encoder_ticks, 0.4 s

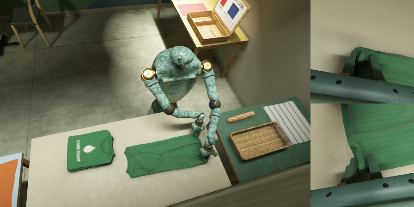R joints 69 -18 -103 59 64 -94 -62, 485 130 817, 53 -11 -84, -2 -99 11, 26. L joints 74 8 -89 36 -130 47 28, 706 126 817, 53 -10 -85, -2 -99 10, 28. Torso joints 341. Base. Camera 924 -471 2293, -48 18 -86, 23 97 8
2835,1840,880,2714,2776,975,1346,26,2884,2137,1032,2455,568,2582,2364,28,341,0,0,2048

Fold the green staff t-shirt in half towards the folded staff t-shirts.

2832,1826,880,2685,2790,960,1331,20,2876,2139,1050,2449,592,2567,2347,20,340,0,0,2048
